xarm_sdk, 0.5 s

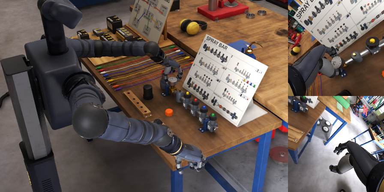R 337 -468 981, 1 1 -100, 98 -18 0, 48, tips 15 15 125, 24 78 125, 6 78 126, -10 40 66, -21 39 59. L 613 127 958, -1 1 -100, -100 -2 1, 44, tips 16 -19 124, 23 -77 125, 6 -77 124, -10 -40 64, -21 -39 57. Base. Camera -232 -1348 1985, 35 76 -55, 89 -45 -5
right.set_servo_cartesian([337.4, -468.0, 981.2, 179.7, -0.5, 79.7])
right.set_gripper_position(424)
right.move_thumb(15.2, 15.3, 124.7)
right.move_index(23.7, 78.1, 125.4)
right.move_middle(6.4, 78.3, 125.6)
right.move_ring(-9.6, 40.3, 65.7)
right.move_little(-21.0, 39.4, 59.3)
left.set_servo_cartesian([612.8, 126.7, 958.2, 179.5, 0.4, -88.6])
left.set_gripper_position(385)
left.move_thumb(15.7, -18.5, 124.1)
left.move_index(23.4, -77.0, 124.9)
left.move_middle(6.4, -77.1, 124.5)
left.move_ring(-9.7, -40.1, 63.6)
left.move_little(-21.2, -39.0, 57.3)
base.move(0.0, 0.0, 0.0)

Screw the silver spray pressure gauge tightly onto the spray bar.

right.set_servo_cartesian([337.3, -467.2, 981.7, 179.7, -0.4, 79.7])
right.set_gripper_position(421)
right.move_thumb(14.9, 15.7, 124.9)
right.move_index(23.6, 77.4, 125.4)
right.move_ring(-9.7, 40.5, 65.7)
right.move_little(-20.7, 39.4, 59.3)
left.set_servo_cartesian([612.4, 127.5, 958.1, 179.7, 0.2, -144.4])
left.set_gripper_position(253)
left.move_thumb(16.4, -35.5, 120.6)
left.move_index(22.5, -69.2, 124.1)
left.move_middle(6.4, -69.1, 123.5)
left.move_ring(-9.6, -40.1, 57.8)
left.move_little(-20.7, -39.9, 52.7)
